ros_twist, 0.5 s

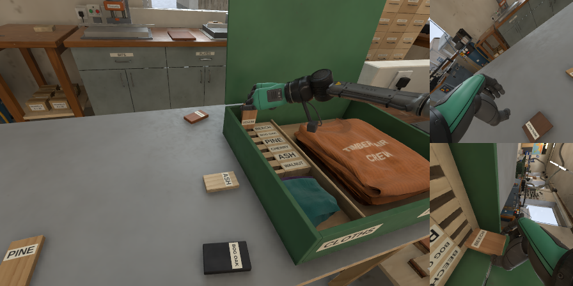R 687 -340 938, 79 0 -61, 2 100 2, 32, tips 17 14 124, 15 78 125, 6 45 63, -10 43 56, -22 42 51. L 355 498 1001, 13 3 -99, -98 -13 -13, 35, tips 15 -22 124, 21 -72 125, 4 -71 125, -13 -72 122, -28 -74 109. Base. Head -18 28. Camera 173 -28 1244, 73 -27 -62, -30 -95 6

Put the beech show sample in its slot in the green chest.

right_twist: {linear: {x: 0.001, y: 0.001, z: -0.022}, angular: {x: -0.05, y: -0.09, z: 0.01}}
right_gripper: {position: 0.017}
right_thumb: {thumb_x: 0.000, thumb_y: 0.000, thumb_z: 0.000}
right_index: {index_x: 0.000, index_y: 0.000, index_z: 0.000}
right_middle: {middle_x: 0.000, middle_y: 0.000, middle_z: 0.000}
right_ring: {ring_x: 0.000, ring_y: 0.000, ring_z: 0.000}
right_little: {little_x: 0.000, little_y: 0.000, little_z: 0.000}
left_twist: {linear: {x: 0.000, y: 0.000, z: 0.000}, angular: {x: 0.00, y: 0.00, z: 0.00}}
left_gripper: {position: 0.035}
left_thumb: {thumb_x: 0.000, thumb_y: 0.000, thumb_z: 0.000}
left_index: {index_x: 0.000, index_y: 0.000, index_z: 0.000}
left_middle: {middle_x: 0.000, middle_y: 0.000, middle_z: 0.000}
left_ring: {ring_x: 0.000, ring_y: 0.000, ring_z: 0.000}
left_little: {little_x: 0.000, little_y: 0.000, little_z: 0.000}
cmd_vel: {linear: {x: 0.000, y: 0.000}, angular: {z: 0.000}}
head: {pan: 0.00, tilt: 0.00}
